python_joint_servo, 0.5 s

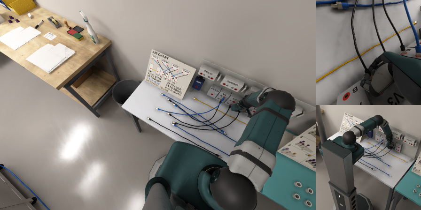R joints 9 81 68 14 -114, 668 -131 906, 38 -61 -69, -3 74 -67, 0, tips 21 37 104, 18 60 108, 7 45 63. Torso joints 915. Base. Camera -8 206 1846, 38 22 -90, 50 -86 0
arm.servo_j([0.153, 1.412, 1.194, 0.243, -1.996])
arm.gripper.move(0.000)
arm.move_thumb(0.021, 0.037, 0.104)
arm.move_index(0.018, 0.060, 0.108)
arm.move_middle(0.007, 0.045, 0.063)
torso.move(0.915)
base.move(0.000, 0.000, 0.000)

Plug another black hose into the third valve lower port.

arm.servo_j([0.160, 1.401, 1.206, 0.232, -1.993])
arm.move_thumb(0.019, 0.047, 0.099)
arm.move_index(0.021, 0.044, 0.099)
